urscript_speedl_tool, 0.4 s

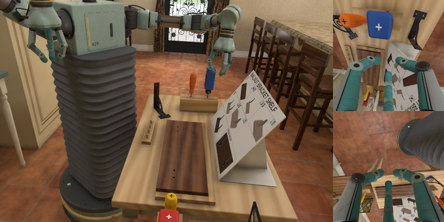R -356 229 763, 0 100 0, 66 0 75, 25, tips 0 -20 147, 18 10 147, -18 10 147. L 256 351 1057, -8 98 -17, 82 16 54, 38, tips 0 27 147, 23 -13 147, -23 -13 147. Base. Camera 589, 2 47 88, 100 -4 0

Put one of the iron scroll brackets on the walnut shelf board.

speedl(in_tool([0.000, 0.001, 0.000, 0.00, 0.00, 0.00]), a=5) # right
rq_move(210) # right
set_thumb([0.000, 0.000, 0.000]) # right
set_index([0.000, 0.000, 0.000]) # right
set_middle([0.000, 0.000, 0.000]) # right
speedl(in_tool([-0.034, 0.140, 0.045, 0.06, -0.03, -1.13]), a=5) # left
rq_move(186) # left
set_thumb([0.000, 0.000, 0.000]) # left
set_index([0.000, 0.000, 0.000]) # left
set_middle([0.000, 0.000, 0.000]) # left
set_base([0.000, 0.000, 0.000])
